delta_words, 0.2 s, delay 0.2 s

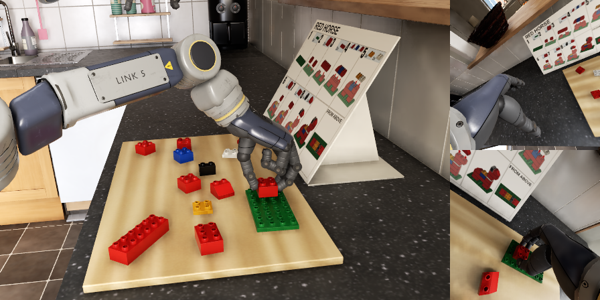R 60 306 630, 0 100 1, 100 0 9, 26, tips 15 26 124, 24 67 125, 6 67 125, -11 42 56, -22 42 51. L -177 35 1068, 0 100 0, -92 0 -39, 96, tips 15 12 123, 21 -106 124, 4 -106 125, -13 -107 122, -28 -104 102. Base. Camera 1253, -1 36 93, 100 3 0

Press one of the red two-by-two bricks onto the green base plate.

R down 7 close 15t504532487i498483495m499484494r500500500l501499501 L right 0 B500500500
